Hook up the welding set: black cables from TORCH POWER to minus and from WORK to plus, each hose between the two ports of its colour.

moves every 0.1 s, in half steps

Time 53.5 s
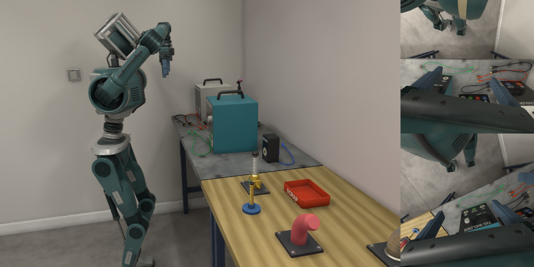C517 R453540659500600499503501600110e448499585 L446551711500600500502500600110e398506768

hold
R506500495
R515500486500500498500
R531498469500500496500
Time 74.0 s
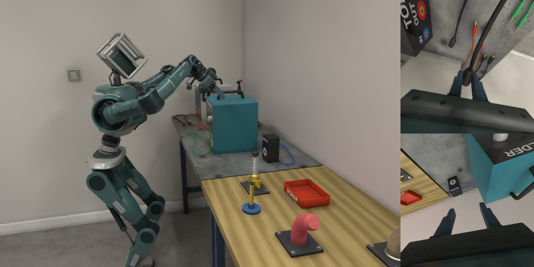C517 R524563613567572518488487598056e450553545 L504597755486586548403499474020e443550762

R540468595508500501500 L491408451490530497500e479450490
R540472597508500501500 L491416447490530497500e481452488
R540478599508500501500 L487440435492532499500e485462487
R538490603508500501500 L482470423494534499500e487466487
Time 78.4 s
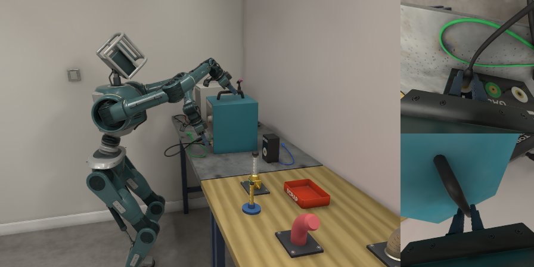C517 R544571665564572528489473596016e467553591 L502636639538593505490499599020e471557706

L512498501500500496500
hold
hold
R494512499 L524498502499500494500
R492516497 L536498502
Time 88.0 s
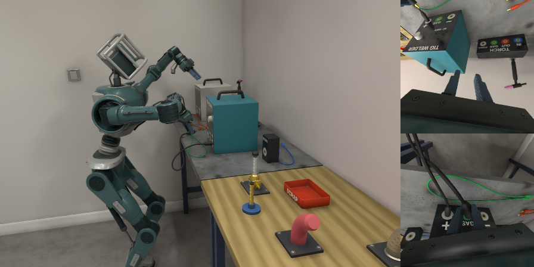C517 R481621645536590524446499584020e462568557 L496556713568570480528500596033e418554777

R508490401498522502500e452492420
R538500414498520502500e457502436
R563508429498516500500e467508453
R585512443498512500500
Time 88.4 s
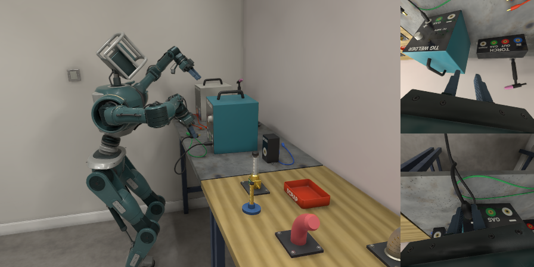C517 R488620627538591518459499591020e452568543 L496556713568570480528500596033e418554777

R594514452500510500500
R596518456500510500500
R598518458500510500500
R598516458500510498500
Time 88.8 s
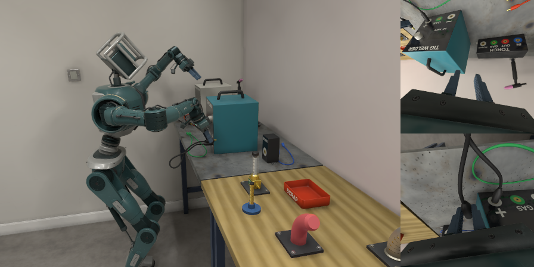C517 R509624617538591515466499594020e452572542 L496556713568570480528500596033e418554777

R598516458500510498500e514506517
R598516458500510498500e521504526
R598516458498508500500
R596516458500508500500
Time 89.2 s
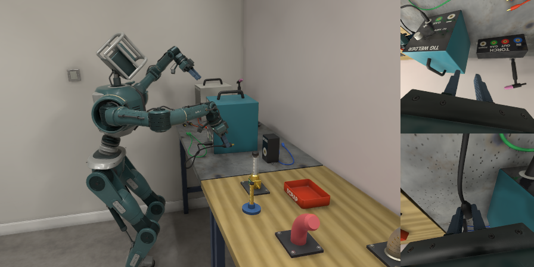C517 R530628608539591511473499596020e456574547 L496556713568570480528500596033e418554777

R597516460500510498500
R589518465500508498500
R582518474500506498500
R567520485500504498500
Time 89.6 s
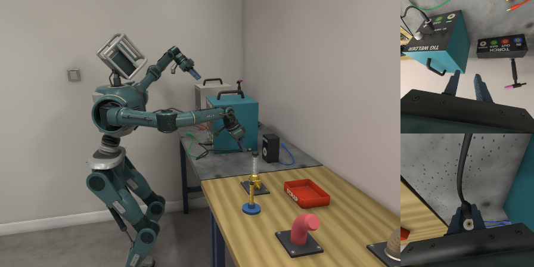C517 R549632600540591510479499598020e462578557 L496556713568570480528500596033e418554777

R552520497
R534514503498502498500
R520510504
hold
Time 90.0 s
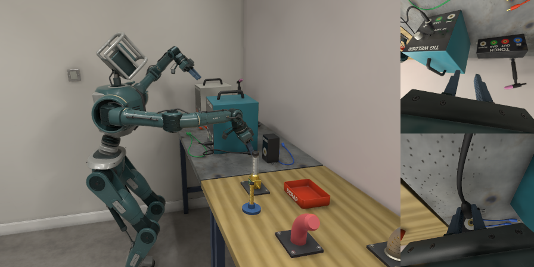C517 R557635600540591508480500598020e466581567 L496556713568570480528500596033e418554777

hold
hold
hold
hold
R508500499500498502500
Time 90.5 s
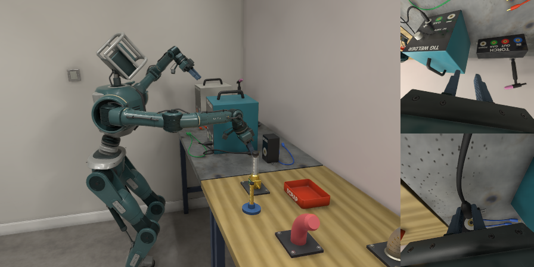C517 R558636600540591508480500598020e466581567 L496556713568570480528500596033e418554777

R516498500
R519500504
R519500504498500500500
R518500502
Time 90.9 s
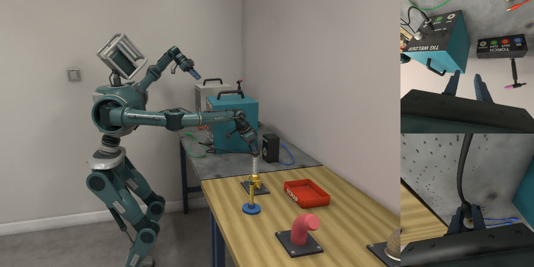C517 R561635601539592508480500598020e468581574 L496556713568570480528500596033e418554777

R516500502500500500500
R516500502
R516500502
R519500504
